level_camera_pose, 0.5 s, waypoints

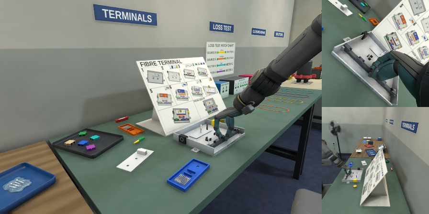R 199 272 566, -2 100 -3, -69 1 73, 3, tips 13 30 105, 19 46 105, 6 46 104. Base. Camera 292, -1 27 96, 100 5 0
R550568391498600497431501573003t500500500i500500500m500500500 B500500500

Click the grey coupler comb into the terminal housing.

R550567391498600497431501573000t503528487i498490496m498486492
